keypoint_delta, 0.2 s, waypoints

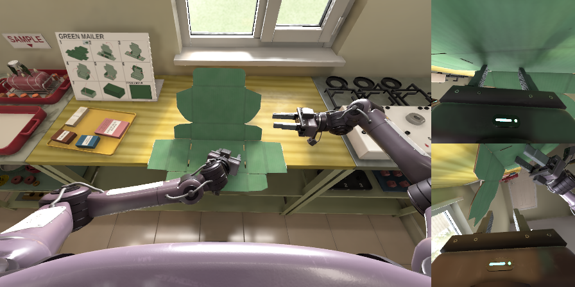R 220 466 435, -98 10 15, -17 -16 -97, 45. L 53 590 367, 28 61 74, -93 0 36, 68. Base. Head 0 54. Camera 1468, 0 81 58, 100 0 0

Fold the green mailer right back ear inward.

R500503515499527462512542540 L498514500496507495496509495 B500500500
